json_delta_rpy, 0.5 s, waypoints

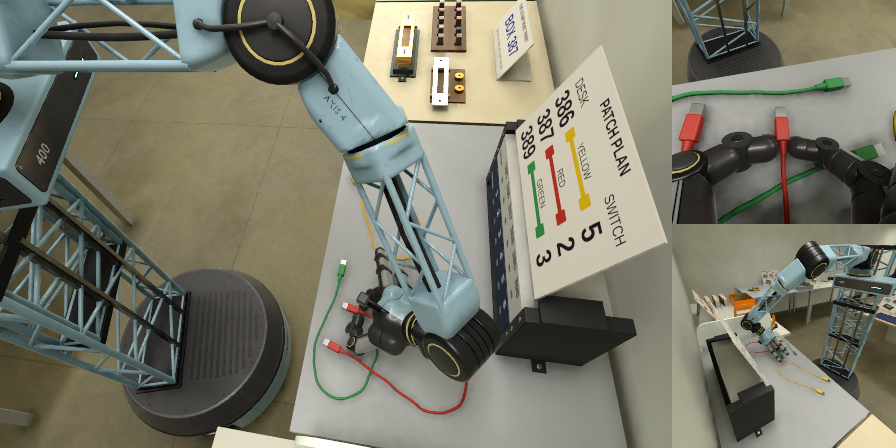R 594 -206 858, -49 50 -71, 60 79 14, 7, tips 0 -18 156, 30 123 158, 0 13 160, -30 123 158. Camera 586 -493 1625, -2 55 -83, 99 -11 -9

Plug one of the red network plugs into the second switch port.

{"arm": {"position": {"x": 10.0, "y": 12.5, "z": 24.2}, "rotation": {"roll": 0.5, "pitch": -0.2, "yaw": -6.6}, "grip": 0.00, "thumb": {"thumb_x": 0.0, "thumb_y": 10.5, "thumb_z": -3.9}, "index": {"index_x": 0.0, "index_y": -15.5, "index_z": 10.8}, "middle": {"middle_x": 0.0, "middle_y": -17.0, "middle_z": -9.3}, "ring": {"ring_x": 0.0, "ring_y": -14.9, "ring_z": 10.4}}}
